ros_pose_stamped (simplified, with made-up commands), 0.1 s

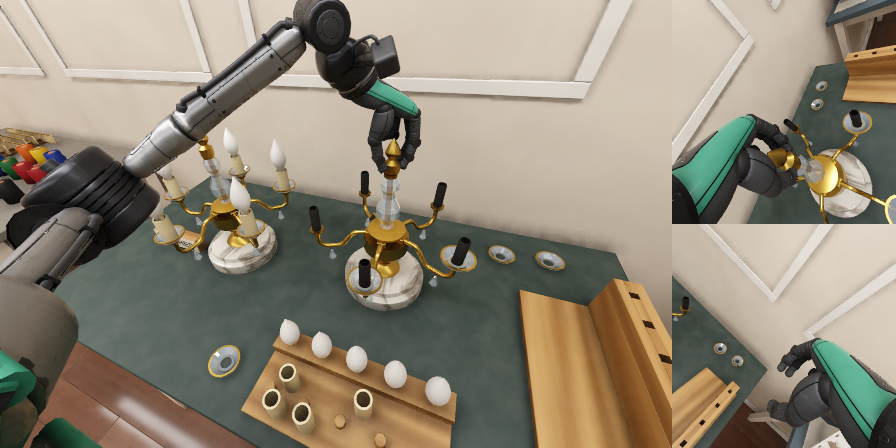R 541 -330 466, 1 0 -100, 98 20 1, 41, tips 15 19 124, 23 75 125, 6 75 125, -10 40 66, -22 39 60. L 560 119 303, -1 0 -100, -77 64 1, 20, tips 16 -30 124, 24 -65 125, 6 -65 125, -10 -40 64, -21 -39 57. Base. Head 23 32. Camera 150 35 519, 69 33 -64, 38 -92 -6
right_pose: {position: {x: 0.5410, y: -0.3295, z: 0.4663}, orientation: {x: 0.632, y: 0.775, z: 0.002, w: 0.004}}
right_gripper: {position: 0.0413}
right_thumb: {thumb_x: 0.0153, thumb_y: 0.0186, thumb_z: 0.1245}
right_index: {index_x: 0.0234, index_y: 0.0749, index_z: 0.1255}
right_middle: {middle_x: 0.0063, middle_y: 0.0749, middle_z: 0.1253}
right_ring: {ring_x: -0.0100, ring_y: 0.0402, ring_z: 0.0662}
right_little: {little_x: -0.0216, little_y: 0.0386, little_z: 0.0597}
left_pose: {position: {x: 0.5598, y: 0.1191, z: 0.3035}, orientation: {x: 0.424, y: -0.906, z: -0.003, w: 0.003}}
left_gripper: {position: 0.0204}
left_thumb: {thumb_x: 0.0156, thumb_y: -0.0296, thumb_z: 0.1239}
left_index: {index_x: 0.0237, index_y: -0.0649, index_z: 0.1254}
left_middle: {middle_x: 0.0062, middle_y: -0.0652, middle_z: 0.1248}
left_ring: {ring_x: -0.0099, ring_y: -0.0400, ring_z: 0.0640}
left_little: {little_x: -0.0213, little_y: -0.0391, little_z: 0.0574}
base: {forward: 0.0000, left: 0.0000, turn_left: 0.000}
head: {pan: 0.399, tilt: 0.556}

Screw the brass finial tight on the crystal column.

right_pose: {position: {x: 0.5411, y: -0.3296, z: 0.4661}, orientation: {x: 0.632, y: 0.775, z: 0.001, w: 0.004}}
right_gripper: {position: 0.0416}
right_thumb: {thumb_x: 0.0152, thumb_y: 0.0187, thumb_z: 0.1245}
right_index: {index_x: 0.0234, index_y: 0.0753, index_z: 0.1254}
right_ring: {ring_x: -0.0100, ring_y: 0.0403, ring_z: 0.0664}
right_little: {little_x: -0.0214, little_y: 0.0386, little_z: 0.0597}
left_pose: {position: {x: 0.5613, y: 0.1185, z: 0.3040}, orientation: {x: 0.201, y: -0.980, z: 0.000, w: 0.002}}
left_gripper: {position: 0.0054}
left_thumb: {thumb_x: 0.0156, thumb_y: -0.0419, thumb_z: 0.1210}
left_index: {index_x: 0.0229, index_y: -0.0585, index_z: 0.1237}
left_middle: {middle_x: 0.0060, middle_y: -0.0602, middle_z: 0.1231}
left_ring: {ring_x: -0.0099, ring_y: -0.0400, ring_z: 0.0611}
left_little: {little_x: -0.0203, little_y: -0.0400, little_z: 0.0551}
base: {forward: 0.0001, left: -0.0001, turn_left: 0.000}
